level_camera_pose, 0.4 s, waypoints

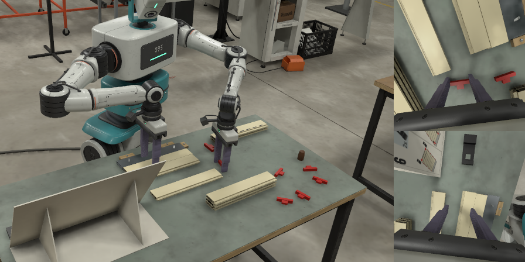R -91 908 1338, 0 100 0, -58 0 82, 65. L 171 993 1459, 0 100 0, -38 0 93, 56. Base. Camera 1006, 4 50 86, 100 -8 0
R477727584500600500442500582065 L543748615500600500462500593056 B500500500

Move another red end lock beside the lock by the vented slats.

L538735623500600500459500591050
